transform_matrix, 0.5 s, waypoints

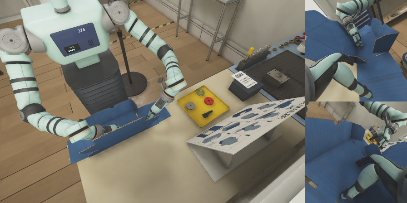R 510 -32 793, 1 3 -100, 4 100 3, 81, tips 13 -10 103, 18 89 104, 3 89 105. L 523 182 832, -16 -6 -99, -36 93 0, 81, tips 13 11 103, 17 -89 104, 3 -89 106. Base. Camera 859 9 1463, -52 26 -81, 49 87 -4
right matrix: -0.999 0.044 0.006 0.510 0.044 0.999 0.028 -0.032 -0.004 0.028 -1.000 0.793; gripper: 0.081; thumb: 0.013 -0.010 0.103; index: 0.018 0.089 0.104; middle: 0.003 0.089 0.105
left matrix: -0.920 -0.358 -0.160 0.523 -0.352 0.934 -0.064 0.182 0.172 -0.003 -0.985 0.832; gripper: 0.081; thumb: 0.013 0.011 0.103; index: 0.017 -0.089 0.104; middle: 0.003 -0.089 0.106
base: 0.000 0.000 0.000

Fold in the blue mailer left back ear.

right matrix: -0.999 0.045 0.000 0.509 0.045 0.999 0.017 -0.034 0.001 0.017 -1.000 0.785; gripper: 0.071; thumb: 0.014 -0.006 0.103; middle: 0.005 0.082 0.107
left matrix: -0.928 -0.350 -0.128 0.513 -0.346 0.937 -0.050 0.136 0.137 -0.002 -0.991 0.822; index: 0.018 -0.089 0.104
